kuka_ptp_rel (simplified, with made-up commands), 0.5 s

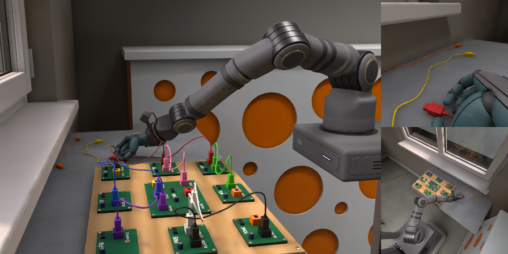R joints -30 70 -46 87 6 -10 109, 679 -81 799, 70 22 -68, 30 -95 0, 12, tips 15 22 90, 15 56 91, 6 37 62. Torso joints 511. Base. Camera 672 1029 1133, -17 -96 -22, -98 17 -1

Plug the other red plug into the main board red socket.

PTP_REL {A1 0.14, A2 -0.22, A3 0.06, A4 0.08, A5 -0.16, A6 -0.02, A7 -0.08}
GRIP(5.3)
SET_thumb({thumb_x 0.6, thumb_y 5.4, thumb_z 0.3})
SET_index({index_x 0.6, index_y -4.3, index_z 0.4})
